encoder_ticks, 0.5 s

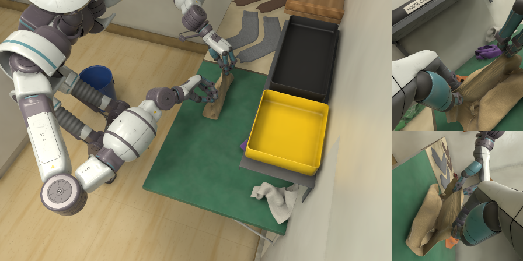R joints 105 51 -75 127 42 -34 -8, 703 19 900, 72 23 -66, -3 95 30, 0, tips 21 50 153, 25 68 156, 6 62 155. L joints 128 70 -98 131 35 -45 64, 716 192 897, 37 -14 -92, -85 33 -40, 0, tips 22 -56 152, 34 -68 156, 6 -60 152. Torso joints 283. Base. Camera 931 -805 1918, -19 53 -83, 95 32 -1
3246,2624,1194,3497,2529,1661,1951,0,21,50,153,25,68,156,6,62,155,3508,2844,935,3535,2445,1538,2782,0,22,-56,152,34,-68,156,6,-60,152,283,0,0,2048

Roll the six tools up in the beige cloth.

3198,2639,1210,3529,2464,1655,2008,0,24,73,143,29,44,147,7,53,150,3384,2901,969,3591,2146,1585,2958,0,24,-77,143,29,-45,147,7,-55,150,285,0,0,2048
